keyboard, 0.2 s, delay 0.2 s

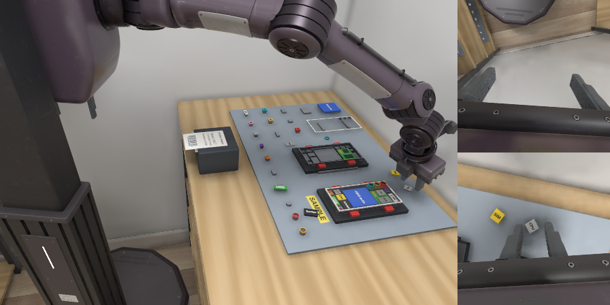R 480 544 623, 34 91 25, 49 5 -87, 31. L -480 537 916, 0 100 0, -100 0 9, 110. Base. Camera 588, 1 60 80, 100 -2 0

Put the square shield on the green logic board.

R> d1 f3 w2 k1 e17 j1
